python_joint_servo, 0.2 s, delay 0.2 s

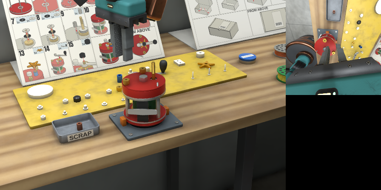R joints -29 5 96 0 79 122, 626 320 161, 0 0 -100, 100 -4 0, 23. Base. Camera -62 898 515, 66 -60 -45, -69 -73 -3
arm.servo_j([-0.514, 0.094, 1.670, 0.001, 1.379, 2.121])
arm.gripper.move(0.023)
base.move(0.000, 0.000, 0.000)

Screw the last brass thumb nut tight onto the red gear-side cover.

arm.servo_j([-0.431, 0.146, 1.607, -0.004, 1.392, 1.031])
